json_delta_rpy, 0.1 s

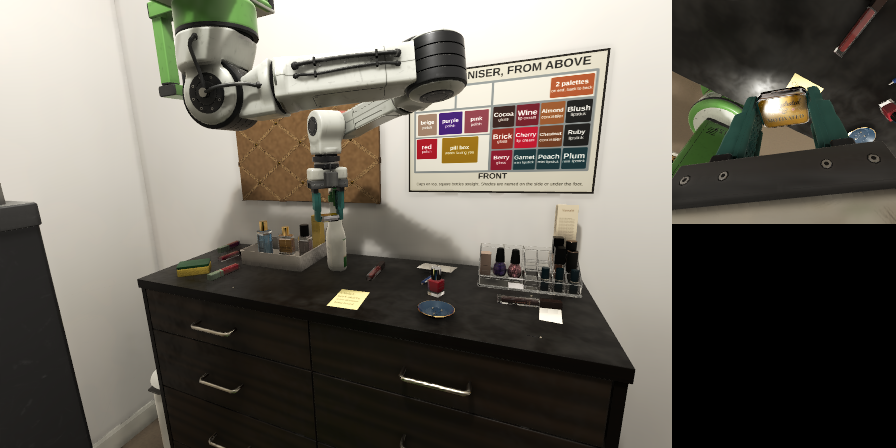R 592 -65 194, -1 0 -100, 68 -74 -1, 48. Base. Camera -176 -464 361, 88 43 -22, 43 -90 -5

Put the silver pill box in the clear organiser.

{"arm": {"position": {"x": 2.7, "y": -26.1, "z": 0.3}, "rotation": {"roll": -0.2, "pitch": -0.3, "yaw": -2.6}, "grip": 0.44}}
